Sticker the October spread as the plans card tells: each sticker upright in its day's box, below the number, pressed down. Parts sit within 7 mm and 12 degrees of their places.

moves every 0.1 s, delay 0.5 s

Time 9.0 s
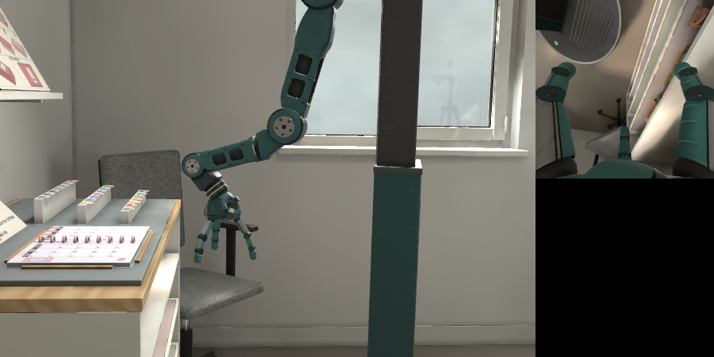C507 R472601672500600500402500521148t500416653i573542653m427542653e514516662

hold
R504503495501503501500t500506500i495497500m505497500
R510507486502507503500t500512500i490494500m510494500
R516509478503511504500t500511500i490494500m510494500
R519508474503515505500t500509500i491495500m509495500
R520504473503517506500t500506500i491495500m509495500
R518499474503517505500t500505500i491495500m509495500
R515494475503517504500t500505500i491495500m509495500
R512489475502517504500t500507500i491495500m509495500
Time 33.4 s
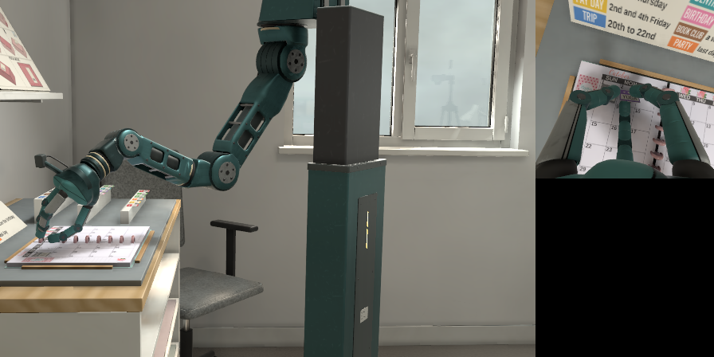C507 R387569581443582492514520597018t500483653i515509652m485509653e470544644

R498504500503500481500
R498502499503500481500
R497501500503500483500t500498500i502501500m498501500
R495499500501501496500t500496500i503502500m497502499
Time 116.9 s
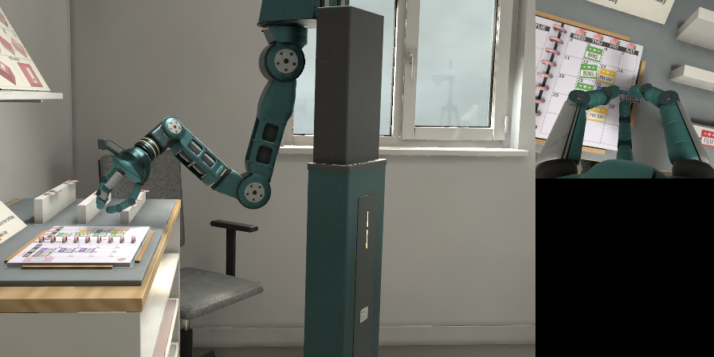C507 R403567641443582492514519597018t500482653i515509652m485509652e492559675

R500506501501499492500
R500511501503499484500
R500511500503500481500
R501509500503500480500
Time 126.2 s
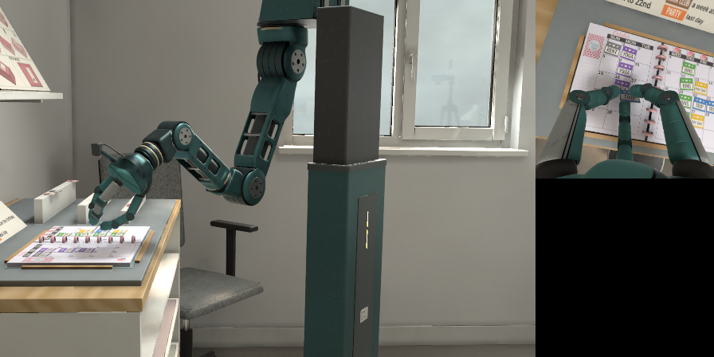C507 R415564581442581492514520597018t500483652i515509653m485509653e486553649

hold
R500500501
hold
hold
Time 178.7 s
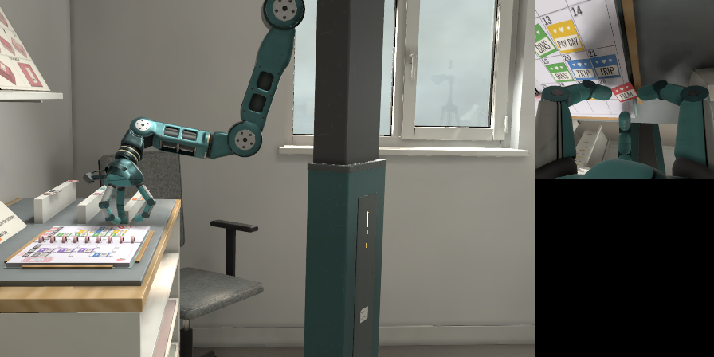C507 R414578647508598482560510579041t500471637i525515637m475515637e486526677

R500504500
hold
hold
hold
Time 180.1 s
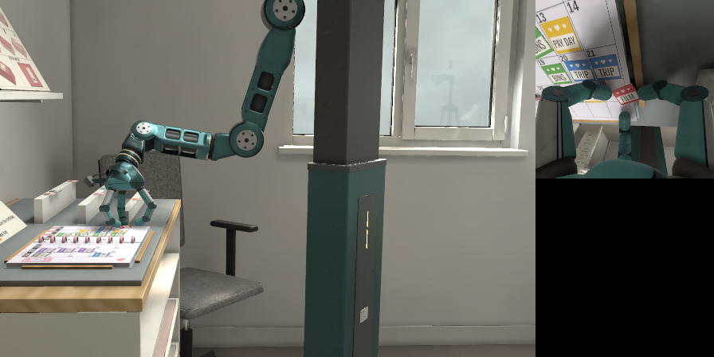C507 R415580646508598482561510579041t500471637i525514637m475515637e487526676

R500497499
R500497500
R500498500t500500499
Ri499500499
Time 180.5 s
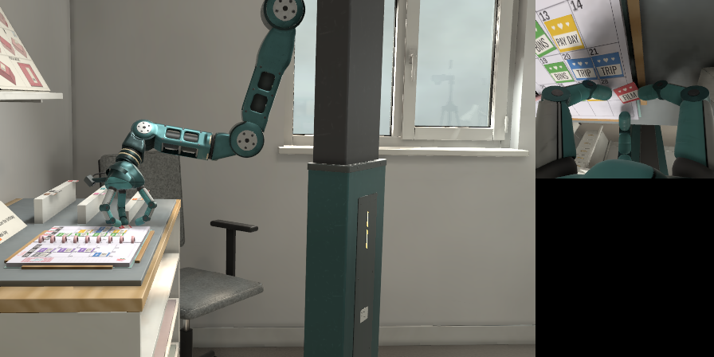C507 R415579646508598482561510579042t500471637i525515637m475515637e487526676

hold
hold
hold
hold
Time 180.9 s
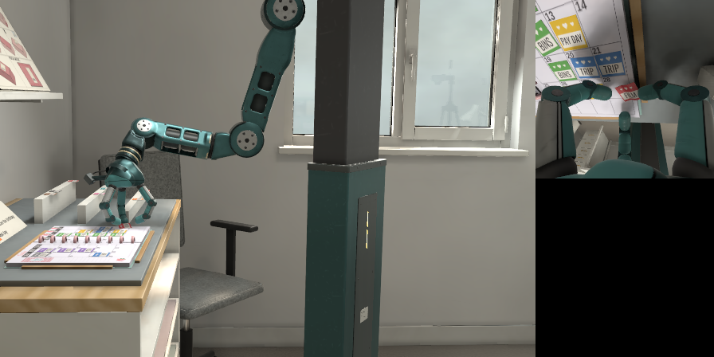C507 R415577645508598482561510579042t500471637i525515637m475515637e487526676

R501500499505500502500
R501500498511500505500
R502499497513500506500
R502499496513500506500i500500501
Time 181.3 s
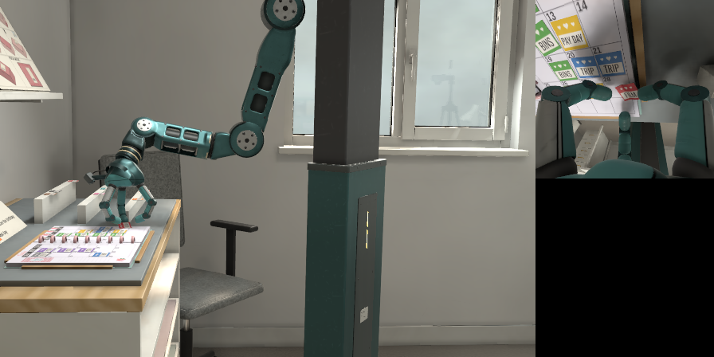C507 R415577645508598482561510579041t500471636i525514636m475515637e487526676

R501499497512500506500
R501499498510500505500
R501500499506500503500
R500500499
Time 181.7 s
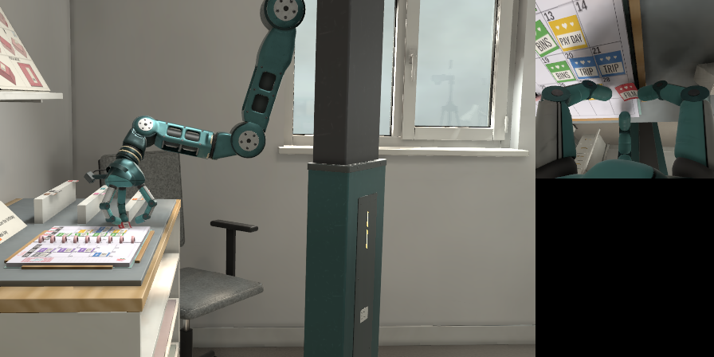C507 R415578645503600492560504580041t500471636i525514636m475515637e489527675

hold
hold
R500500501497503499500
R500500502495506498500
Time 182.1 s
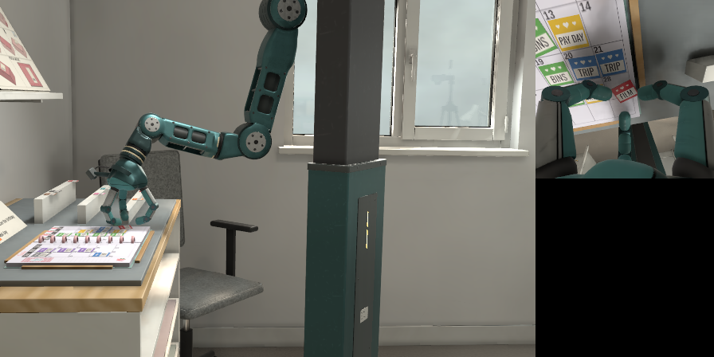C507 R416577644496600509560495580041t500471636i525514637m475515637e491527673

R500499502492509498500
R500499502491511498500
R500499503490512497500
R500499503490512497500
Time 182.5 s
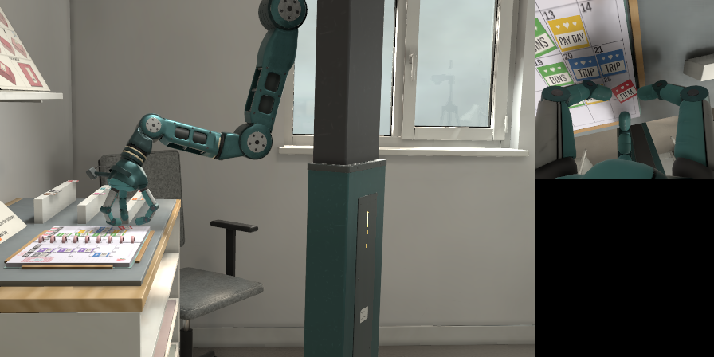C507 R415577644496599509561495579041t500471636i525514637m475515637e491527673

R500499503490511498500
R501500502491510498500
R500501502494508498500
R500503501496505499500
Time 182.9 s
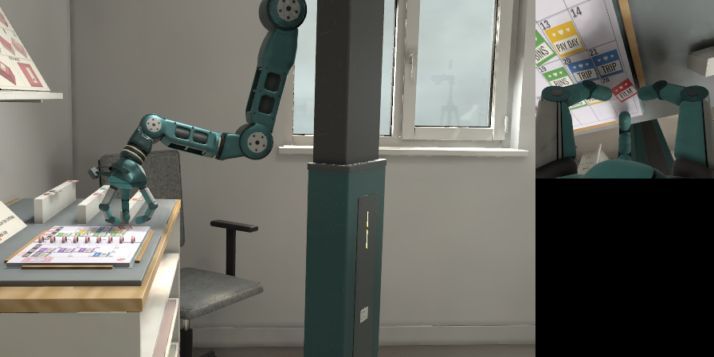C507 R416577645499600497571502570041t500471636i525514637m475515637e492527675

R500506500
R500508500
R500505500
hold
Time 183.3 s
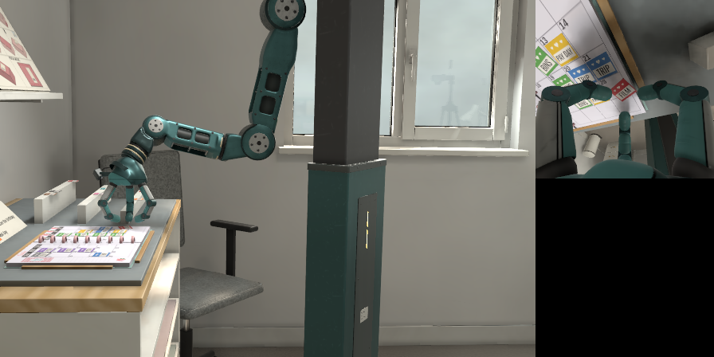C507 R416577646501599483582509557041t500471636i525514637m475515637e494528676

hold
R501501498
R501501497
R501501497
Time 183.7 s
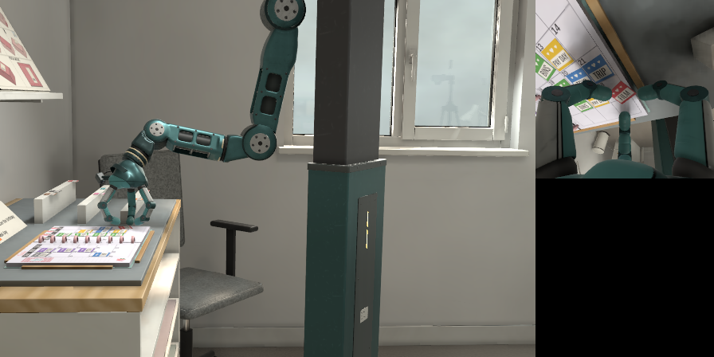C507 R416579646501598481583509554041t500471636i525514637m475515637e495528676

R500500497
R500499498
R500498499
R500497499i500500499
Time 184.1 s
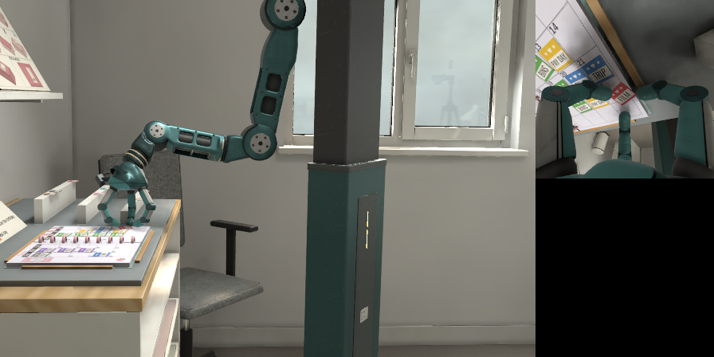C507 R416579645501598481583510554041t500471636i525514637m475515637e495528676

R500497499
R500497500
R500498500i499499499
hold
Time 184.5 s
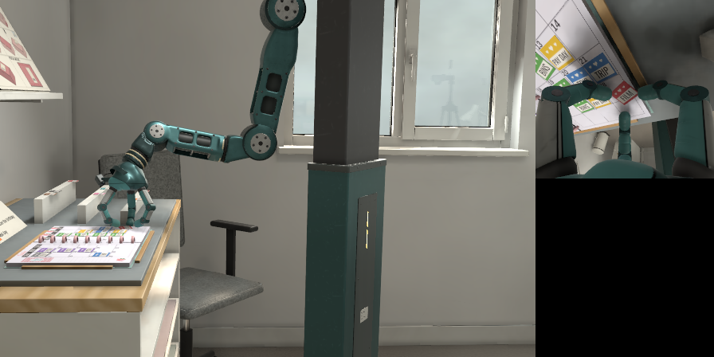C507 R416579644501598481583510554041t500471636i525515637m475515637e495528676

hold
R500501501i498499499
hold
R500501503
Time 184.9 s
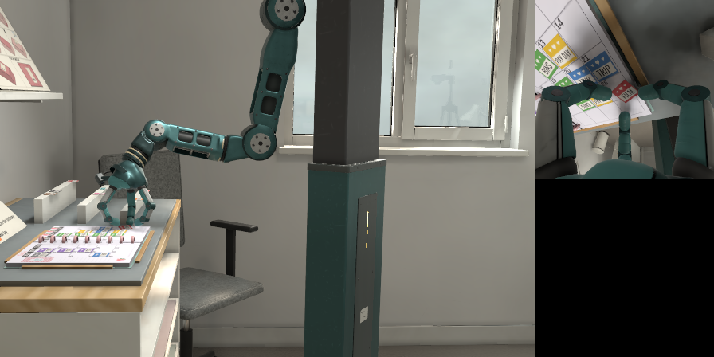C507 R416578644501598481583509555042t500471636i526515637m475515637e495528676

R500501505
R500498505
R500496503t500498501i503501501m498501500
R499496501502498500500
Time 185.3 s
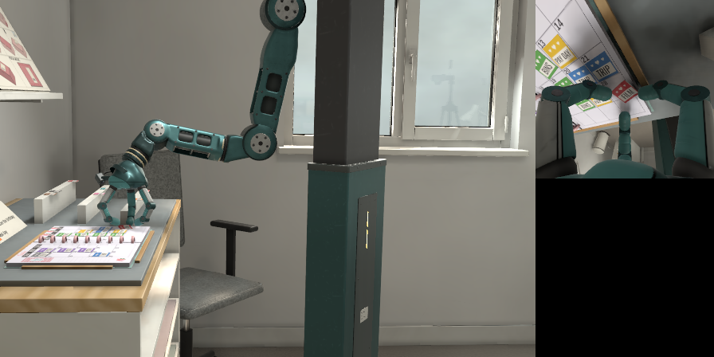C507 R416579644501598481583510554041t500471636i525514636m475515637e495528676

R498499501504494501500t500498500
R497500500506490502500
R496500500508488502500
R496500501509488502500
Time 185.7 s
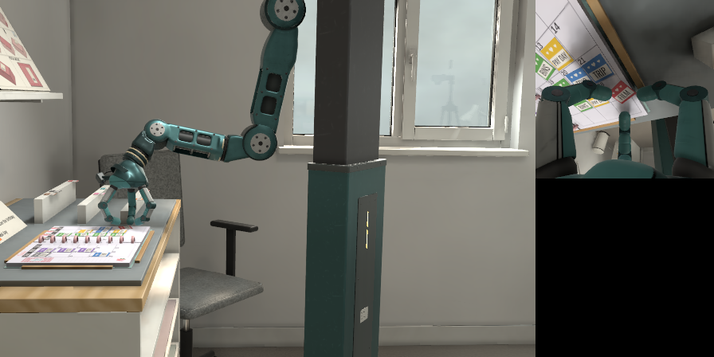C507 R416578646501598481583510554041t500471636i524514636m475515637e495528676

R497501501508488502500
R497501500507489501500
R498500501506491501500
R498500501504494501500
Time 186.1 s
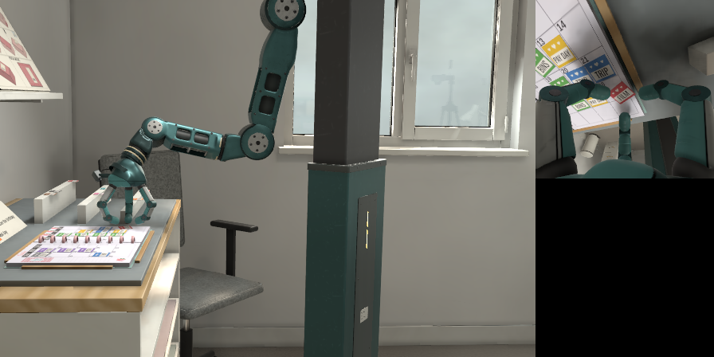C507 R415578646501599490575506565045t500469636i526515637m473516637e492527675

R499500500503496501500
hold
hold
hold
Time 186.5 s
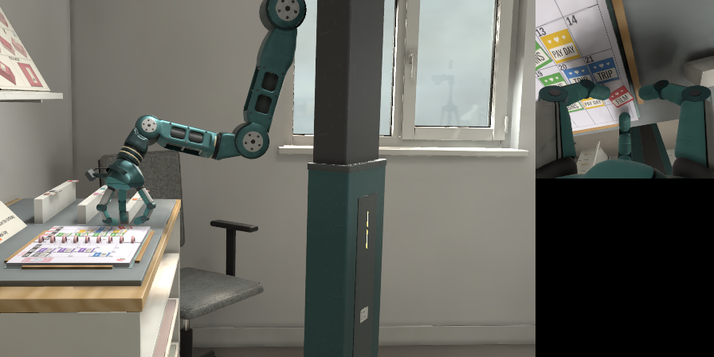C507 R413578647500600501564500577045t500469636i526515637m473516637e489527674

R500503501
R500506501500499500500
R500507500
R500505500
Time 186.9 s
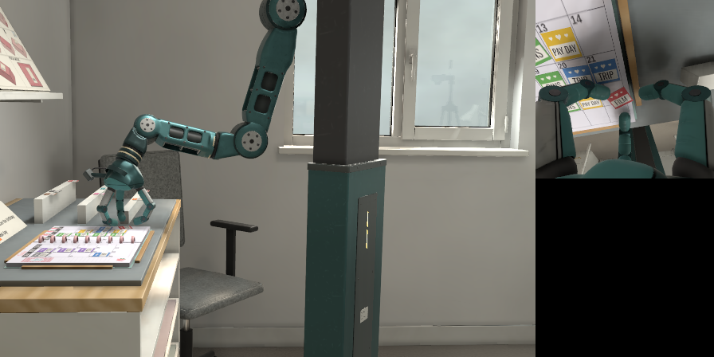C507 R413578647499600503561498579045t500469636i526515637m473516637e489526674

hold
hold
Ri499499500m501500500
Rt500505500i495497500m506497500
Rt500510500m509495500
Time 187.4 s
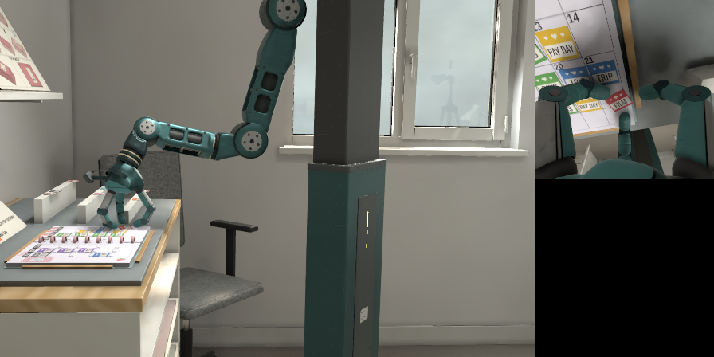C507 R413580647499600503560498580045t500469636i526515637m473515636e489526674

Rt500505501i495497500m504498501
Rt500498500i495497499m504498500
Rt500499499i499499499m502499499
Rt500502498i498499498m504498497
Ri498499498m504498498
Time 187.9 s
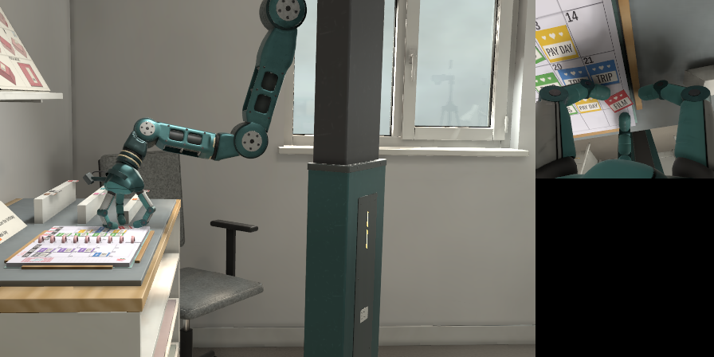C507 R413580647499600503560498580039t500472636i524514637m476514636e489526674

Rt500504499i497498499m505497498
R500501500
hold
hold
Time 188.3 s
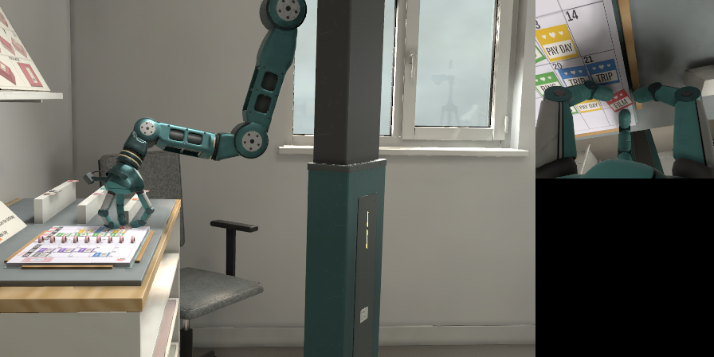C507 R413580647499600503561498580032t500473636i519511635m479512636e489526674

R500500500
R500499500
hold
R500498500
R500497500
R499496500
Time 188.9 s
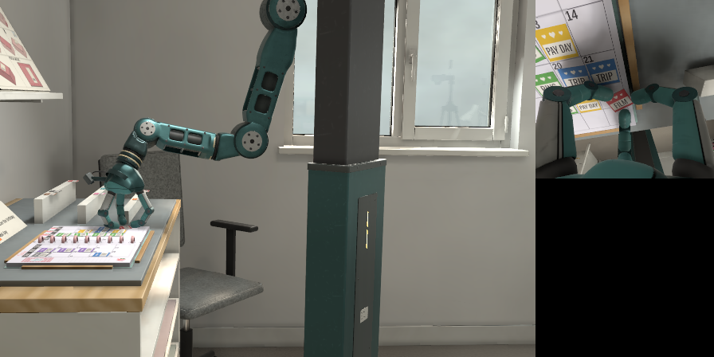C507 R413580647499600503560498580030t500473636i516509634m479512637e489526674

hold
hold
hold
R501500500t500503500i498499500m503498499
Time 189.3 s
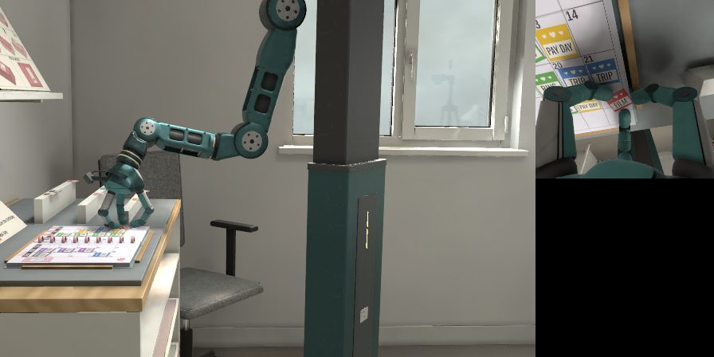C507 R413580647499600504561498580030t500473637i516509634m480512637e489526674

Rt500498501i506504502m494503502
R501500499t500492501i511506502m489506502
R501499498
R501499496
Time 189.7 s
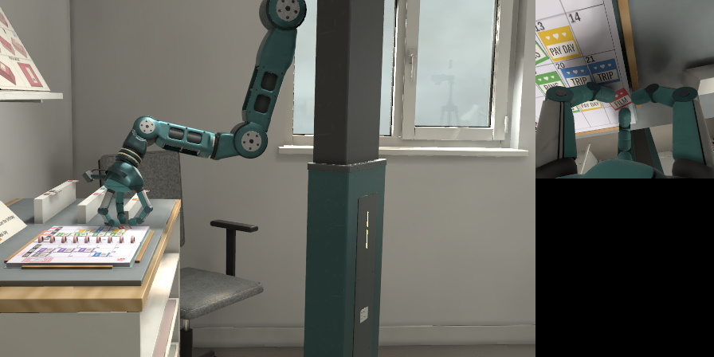C507 R413579647499600503560498580024t500477635i516509634m484509634e488526674

R502500495
R502501496
R501501497
hold
hold
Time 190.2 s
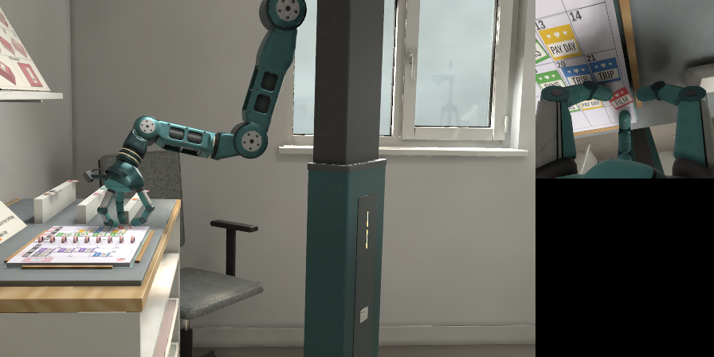C507 R413579647499600503561498580042t500470636i525515636m475514636e489526674

hold
R501501500
R501503500
R501504500
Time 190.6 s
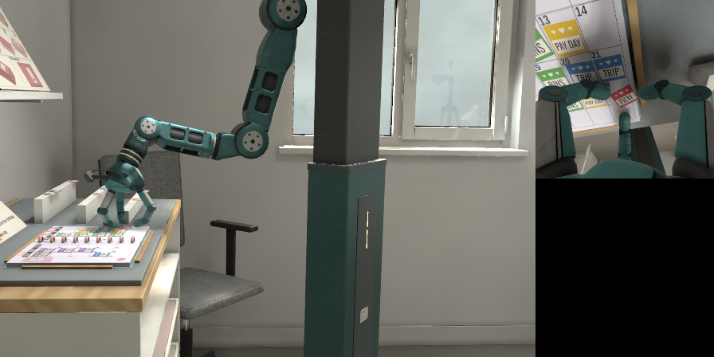C507 R414579645499600503560498580045t500469636i527515637m474515636e489526673

R500504500
hold
hold
Rt500501501i497499500m502499501
Rt500506501i493496500m507496501
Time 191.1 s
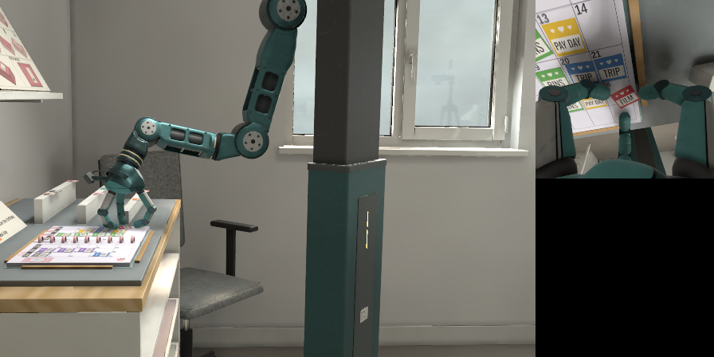C507 R414580645499600503561498580045t500469636i527515637m474515636e489526673

Rm508495500
Rm504497500
Rt500499500i499500500m501500500
Rt500501498i498499498m503498498
Rt500503498i496498497m506497497
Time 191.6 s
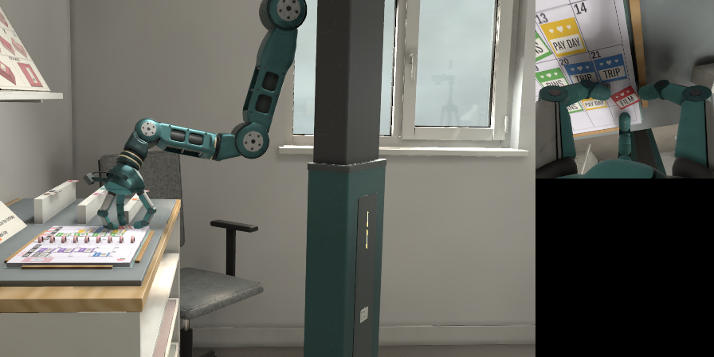C507 R414580645498600503561499580043t500470636i525515637m475515636e489526673

hold
Rt500504498i496498498m506496497
hold
hold
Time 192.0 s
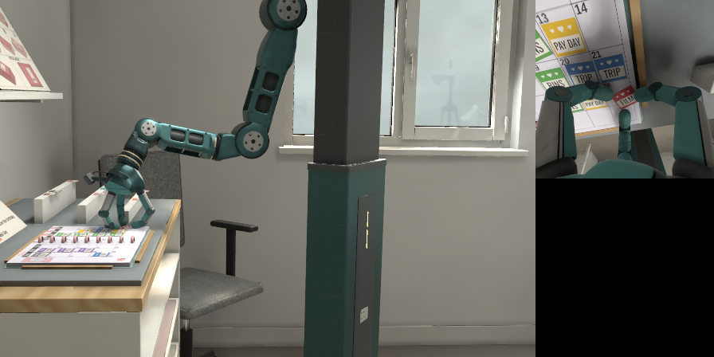C507 R414580645499600503561498580033t500473636i520512636m479512636e489526673

hold
Rt500505498m507496497
hold
hold
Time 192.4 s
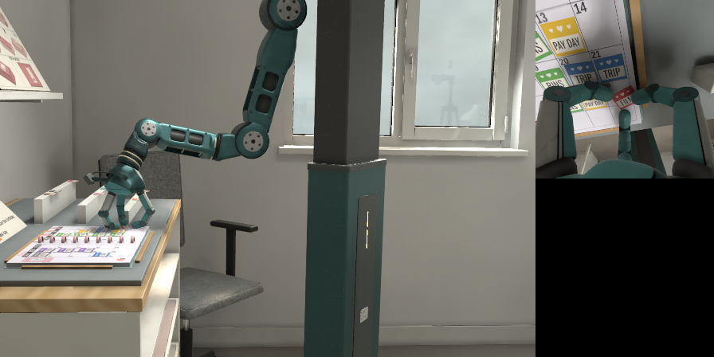C507 R414580645499600503561498580029t500474636i515509633m479512636e489526673

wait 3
R500501500
R500500500
R500499500
hold
R500498501
hold
R500498501
R500498501
hold
hold
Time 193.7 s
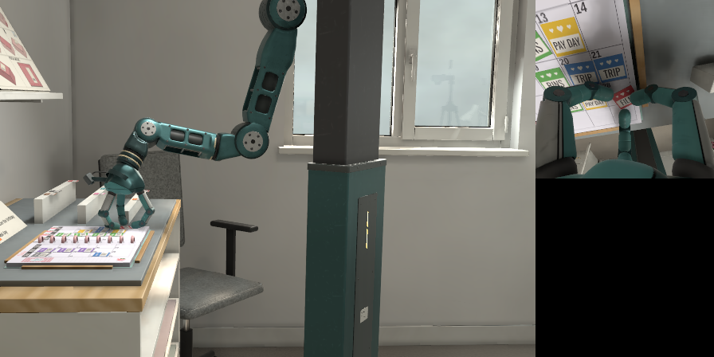C507 R414580645499600503561498580029t500474636i515509633m479512637e489527673

hold
R500498501
hold
R499497501
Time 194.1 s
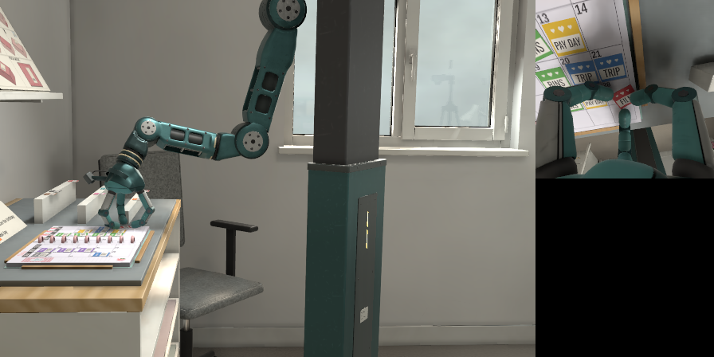C507 R414579645499600503561498580029t500474637i515509633m479512637e489526673

Rm507495495
R500498501
R500498501
R499498501
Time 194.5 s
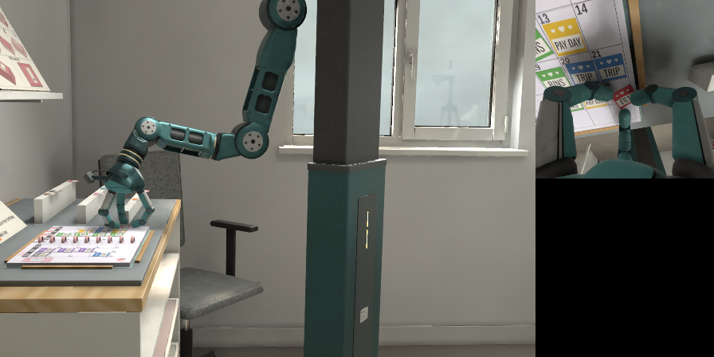C507 R414579645499600503561498580029t500474637i515509633m479512637e489526673

R499498502
R499497502
R499497502
R500498502t500504499i497498500m504498500
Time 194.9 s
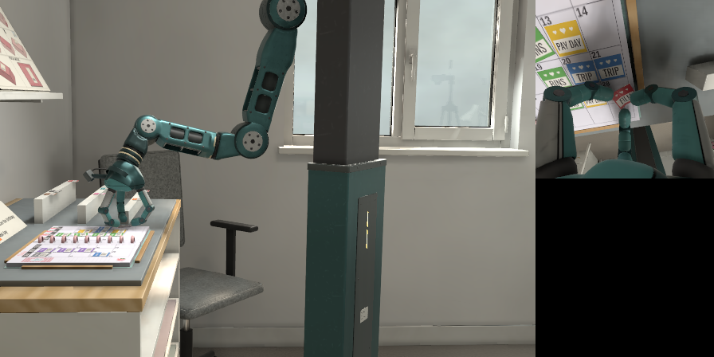C507 R414578645498600503560498580029t500474637i515509633m479512637e489526673

R500498501
R500498500t500503502i500500503m500500504
R500499500t500503502i501500503
Rt500503502
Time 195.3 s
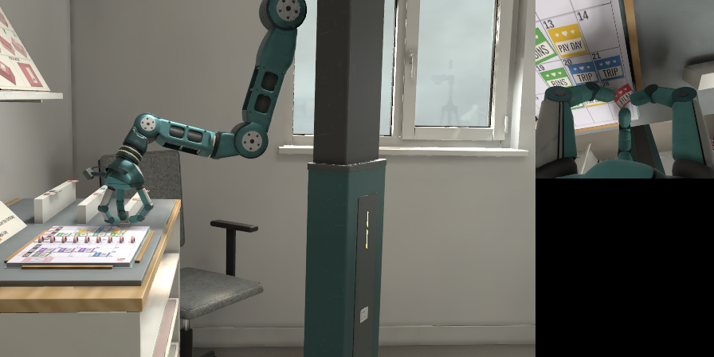C507 R413577646499600503560498580021t500478635i515509633m485508633e488526674

Rt500501500i498499500m502499499
Rt500501500i500500501m499500500
Rt500499500i502501500m497502500
R500500500500497501500t500493501i508504501m492505501
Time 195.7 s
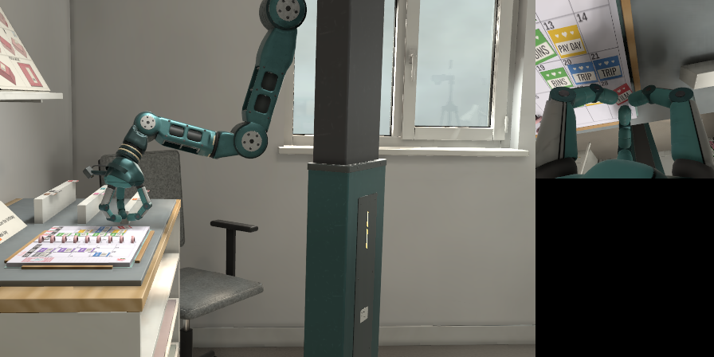C507 R413576646499600503560498580016t500481635i513508635m487507635e488526674

R500500501499493501500t500492500i508505500m492505500
R500500501499488502500
R499501501498484503500t500497500
R500501502498482503500
R500501502498481502500
